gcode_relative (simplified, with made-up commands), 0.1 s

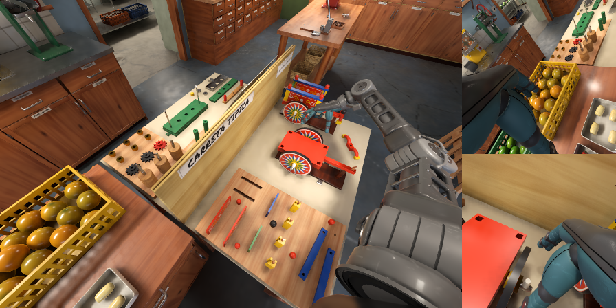R 311 -761 1008, -5 25 -97, 99 16 -1, 96, tips 15 -12 123, 23 101 126, 6 106 126, -10 40 66. L 420 401 1341, 0 0 -100, -88 47 0, 96, tips 15 12 123, 21 -106 124, 4 -106 125, -13 -107 122. Base. Head -48 55. Camera 209 -54 1603, 39 -43 -81, -74 -67 0

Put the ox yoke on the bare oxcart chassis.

T1 G91 G1 X-7.6 Y-1.7 Z6.0 A0.0 B0.0 C-4.0 S89.2
T1 M100 (thumb) 0.3 13.4 1.6
T1 M100 (index) -0.2 -10.9 1.4
T1 M100 (middle) 0.0 -9.2 0.0
